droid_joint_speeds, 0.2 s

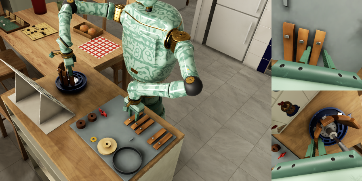R joints 110 39 -117 98 125 -84 101, 487 -208 138, 0 1 -100, -38 -92 -1, 11. L joints 86 54 -108 119 -132 83 45, 379 234 26, 0 -1 -100, 0 -100 1, 40. Torso joints 378. Base. Camera 1035 870 1033, -54 -52 -66, -71 70 4

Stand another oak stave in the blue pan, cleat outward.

[-0.04, 0.00, -0.01, 0.00, -0.05, 0.03, -0.01, 1.00, -0.02, -0.01, 0.00, -0.02, -0.01, -0.01, 0.01, 0.64, 0.000, 0.000, 0.000, 0.00]
